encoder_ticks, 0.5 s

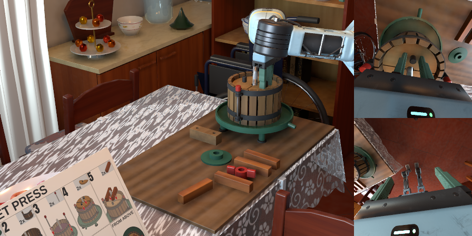R joints 151 28 -90 100 -57 101 -105, 419 -100 418, 0 0 -100, 0 -100 0, 110. L joints -26 110 52 124 98 -81 -116, 405 348 192, 0 0 -100, -26 97 0, 32. Torso joints 406. Base. Camera -861 1655 906, 73 -54 -42, -60 -80 -3
3768,2366,1029,3180,1402,3194,852,110,1748,3297,2635,3457,3162,1127,726,32,406,0,0,2048

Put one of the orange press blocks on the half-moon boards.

3768,2365,1029,3180,1402,3194,853,110,1820,3233,2640,3456,3188,1044,734,46,406,0,0,2048
